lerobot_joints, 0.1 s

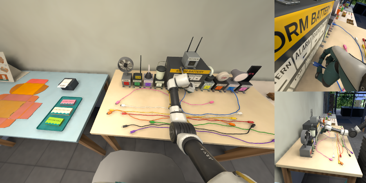R joints 42 1 64 -35 -79 93, 652 -339 38, 41 4 -91, 7 -100 -1, 1, tips 18 34 107, 21 56 109, 7 45 62, -10 43 56, -22 42 50. Torso joints 333. Base. Camera 96 3 582, 67 6 -74, 8 -100 -1
{"j1.pos": 42.3, "j2.pos": 1.0, "j3.pos": 63.6, "j4.pos": -34.7, "j5.pos": -78.7, "j6.pos": 92.9, "grip.pos": 1, "thumb_x.pos": 17.8, "thumb_y.pos": 34.1, "thumb_z.pos": 106.7, "index_x.pos": 21.2, "index_y.pos": 55.6, "index_z.pos": 109.3, "middle_x.pos": 6.5, "middle_y.pos": 44.9, "middle_z.pos": 62.2, "ring_x.pos": -9.8, "ring_y.pos": 43.0, "ring_z.pos": 55.8, "little_x.pos": -21.7, "little_y.pos": 41.8, "little_z.pos": 50.4, "t1.pos": 332.7, "forward.pos": 0.0, "left.pos": 0.0, "turn_left.pos": 0.0}

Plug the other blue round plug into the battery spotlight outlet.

{"j1.pos": 42.8, "j2.pos": 0.8, "j3.pos": 62.6, "j4.pos": -35.2, "j5.pos": -78.5, "j6.pos": 94.1, "grip.pos": 0, "thumb_x.pos": 19.2, "thumb_y.pos": 45.1, "thumb_z.pos": 100.7, "index_x.pos": 20.5, "index_y.pos": 44.6, "index_z.pos": 102.0, "middle_x.pos": 6.5, "middle_y.pos": 44.2, "middle_z.pos": 62.6, "ring_x.pos": -9.9, "ring_y.pos": 43.2, "ring_z.pos": 55.7, "little_x.pos": -21.4, "little_y.pos": 41.8, "little_z.pos": 50.3, "t1.pos": 332.7, "forward.pos": 0.0, "left.pos": 0.1, "turn_left.pos": 0.0}
